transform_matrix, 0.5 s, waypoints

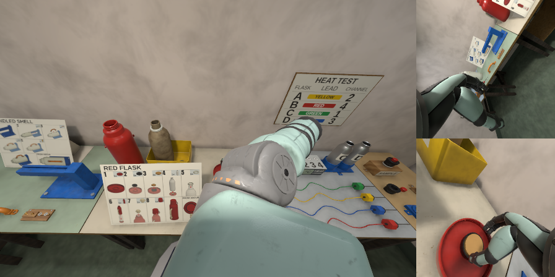R 109 -559 62, 0 0 -100, 63 -78 0, 54, tips 13 6 104, 18 73 105, 3 72 105. L 549 501 403, 35 26 -90, -60 80 0, 64, tips 13 -1 104, 18 -78 105, 3 -78 105. Base. Head -68 42. Camera 38 -77 750, 26 -68 -68, -92 -38 3
right matrix: 0.778 0.628 0.003 0.109 0.628 -0.778 0.003 -0.559 0.004 -0.001 -1.000 0.062; gripper: 0.054; thumb: 0.013 0.006 0.104; index: 0.018 0.073 0.105; middle: 0.003 0.072 0.105
left matrix: -0.721 -0.596 0.352 0.549 -0.536 0.803 0.262 0.501 -0.439 0.000 -0.899 0.403; gripper: 0.064; thumb: 0.013 -0.001 0.104; index: 0.018 -0.078 0.105; middle: 0.003 -0.078 0.105
base: 0.000 0.000 0.000
head: -1.182 0.742

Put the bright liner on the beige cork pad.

right matrix: 0.410 0.912 0.001 0.265 0.912 -0.410 -0.001 -0.541 0.000 0.001 -1.000 0.156; thumb: 0.013 0.006 0.105; index: 0.017 0.072 0.105
left matrix: -0.722 -0.596 0.351 0.550 -0.536 0.803 0.261 0.501 -0.438 0.000 -0.899 0.403; thumb: 0.012 -0.001 0.104
head: -1.180 0.742
